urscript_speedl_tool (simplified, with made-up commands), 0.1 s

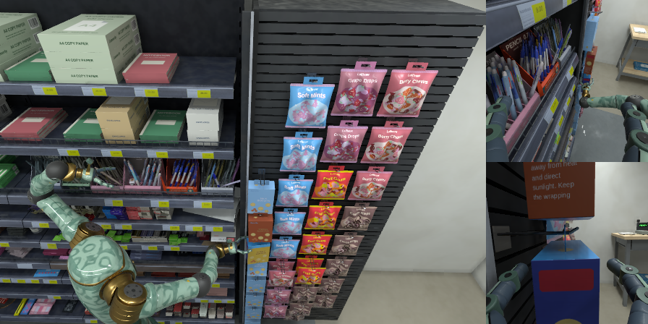R 42 1110 795, 97 -21 14, 13 -3 -99, 64, tips 0 -37 97, 0 37 97. L -472 693 782, 88 39 27, 28 3 -96, 83, tips 0 50 96, 0 -49 97. Camera 2102, 1 62 79, 100 -1 0

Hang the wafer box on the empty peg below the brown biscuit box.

right: speedl(in_tool([0.067, 0.024, -0.127, 0.09, -0.26, 0.09]), a=5)
right: rq_move(59)
right: set_thumb([0.000, 0.000, 0.000])
right: set_index([0.000, 0.000, 0.000])
left: speedl(in_tool([0.000, 0.000, 0.000, 0.00, 0.00, 0.00]), a=5)
left: rq_move(0)
left: set_thumb([0.000, 0.000, 0.000])
left: set_index([0.000, 0.000, 0.000])
